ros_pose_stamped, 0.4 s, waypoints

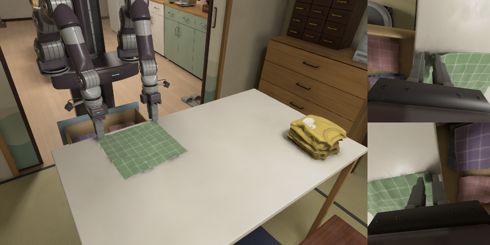R 465 -116 811, 13 0 -99, -99 0 -13, 18. L 463 125 812, 14 0 -99, 99 1 14, 21. Base. Camera 1327 -280 1420, -69 46 -56, 53 85 4
right_pose: {position: {x: 0.4652, y: -0.1165, z: 0.8110}, orientation: {x: -0.705, y: 0.707, z: -0.045, w: 0.044}}
right_gripper: {position: 0.0184}
left_pose: {position: {x: 0.4630, y: 0.1255, z: 0.8116}, orientation: {x: 0.702, y: 0.709, z: 0.050, w: 0.051}}
left_gripper: {position: 0.0209}
base: {forward: 0.0000, left: 0.0000, turn_left: 0.000}

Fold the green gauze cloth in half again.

right_pose: {position: {x: 0.4474, y: -0.1170, z: 0.8139}, orientation: {x: -0.706, y: 0.707, z: -0.020, w: 0.017}}
right_gripper: {position: 0.0249}
left_pose: {position: {x: 0.4443, y: 0.1256, z: 0.8134}, orientation: {x: 0.703, y: 0.710, z: 0.025, w: 0.027}}
left_gripper: {position: 0.0248}
base: {forward: -0.0001, left: 0.0001, turn_left: 0.000}
